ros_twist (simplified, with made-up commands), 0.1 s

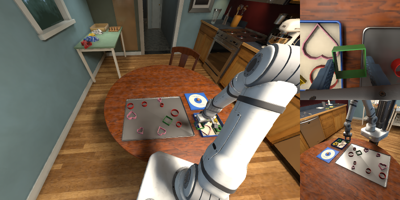R 456 -58 839, 0 0 -100, -48 88 0, 55. Base. Camera -2 176 1517, 62 22 -75, 33 -94 0

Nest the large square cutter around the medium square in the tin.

twist: {linear: {x: 0.076, y: -0.230, z: -0.010}, angular: {x: -0.01, y: 0.00, z: -0.11}}
gripper: {position: 0.051}
cmd_vel: {linear: {x: 0.000, y: 0.000}, angular: {z: 0.00}}
